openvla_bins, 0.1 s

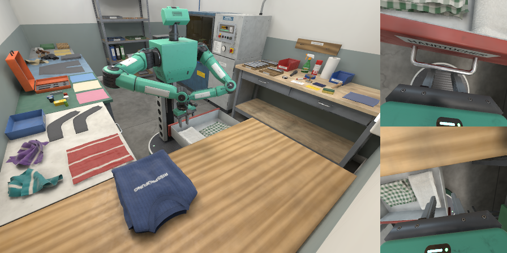R -39 -16 1090, 4 79 62, -81 38 -44, 39. L 12 -55 1543, 18 94 30, -82 32 -48, 39. Base. Camera 1555, 3 -82 -58

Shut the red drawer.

128 128 128 128 128 128 91 133 132 123 128 128 128 91 128 128 128
